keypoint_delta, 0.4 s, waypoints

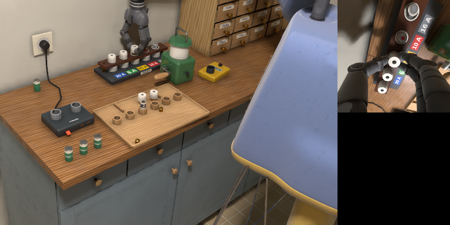R -66 862 1710, 0 100 -1, 85 0 -53, 23, tips 0 -24 176, 15 21 177, -15 21 177. Camera 1817, 5 57 82, 100 -9 0

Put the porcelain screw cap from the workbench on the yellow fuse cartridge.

R501500499530500506469499495t500517494i500488496m500488496
